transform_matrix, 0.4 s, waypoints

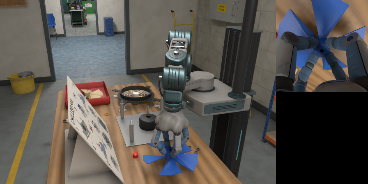R 441 502 87, 0 0 -100, 0 100 0, 27, tips 0 -23 155, 23 0 156, 0 22 156, -23 0 156. Base. Camera 723 1159 597, -23 -90 -38, -97 25 -1
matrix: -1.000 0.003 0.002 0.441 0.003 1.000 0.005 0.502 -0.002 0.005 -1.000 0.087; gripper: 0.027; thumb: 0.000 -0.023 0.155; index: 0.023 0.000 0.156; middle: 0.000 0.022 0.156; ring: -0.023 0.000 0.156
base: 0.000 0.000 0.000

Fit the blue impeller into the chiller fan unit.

matrix: -1.000 0.003 -0.001 0.435 0.003 1.000 0.002 0.360 0.001 0.002 -1.000 0.167; gripper: 0.012; thumb: 0.000 0.002 0.139; index: -0.019 0.000 0.127; middle: 0.000 -0.019 0.126; ring: 0.017 0.000 0.127
